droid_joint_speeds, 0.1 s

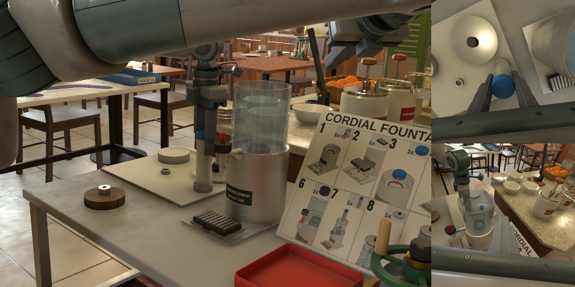R joints -57 115 56 103 140 -31 -46, 684 -279 1183, 50 71 -50, 82 -57 0, 0. L joints 84 19 -89 80 -96 88 -133, 679 65 927, 0 0 -100, -26 -97 0, 41. Torso joints 732. Base. Camera -161 -775 1290, 69 66 -28, 70 -72 3

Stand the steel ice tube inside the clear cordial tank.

[-0.01, 0.00, 0.00, -0.01, 0.00, 0.00, -0.01, 1.00, 0.32, -0.05, 0.15, -0.05, 0.28, 0.33, 0.08, 0.76, 0.000, 0.000, 0.000, 0.00]
